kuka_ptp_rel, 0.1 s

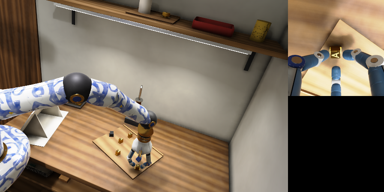R joints 48 63 18 67 -20 53 -112, 525 -361 38, 0 0 -100, 8 100 0, 29, tips 0 -23 147, 20 11 146, -20 12 147. Torso joints 554. Base. Camera -107 -688 801, 75 43 -50, 57 -80 17

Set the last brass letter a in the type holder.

PTP_REL {A1 -0.02, A2 0.15, A3 -0.03, A4 -0.03, A5 -0.02, A6 -0.11, A7 0.01}
GRIP(21.3)
SET_thumb({thumb_x 0.0, thumb_y 3.1, thumb_z 0.0})
SET_index({index_x -3.7, index_y -1.6, index_z 0.4})
SET_middle({middle_x 3.6, middle_y -2.6, middle_z -0.1})
